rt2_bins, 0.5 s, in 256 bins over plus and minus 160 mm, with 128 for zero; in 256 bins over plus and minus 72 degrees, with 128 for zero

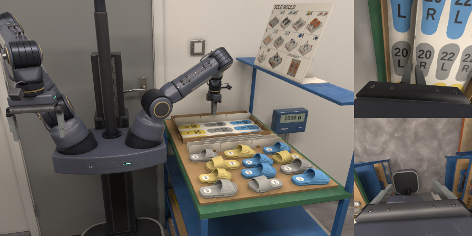R 411 -169 307, 0 0 -100, 0 -100 0, 110. L -272 565 75, 0 0 -100, 100 1 0, 11. Base. Camera 1205 80 642, -92 17 -36, 18 98 0

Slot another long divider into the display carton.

0 128 128 128 128 128 128 0 199 129 143 128 128 128 233 128 128 128
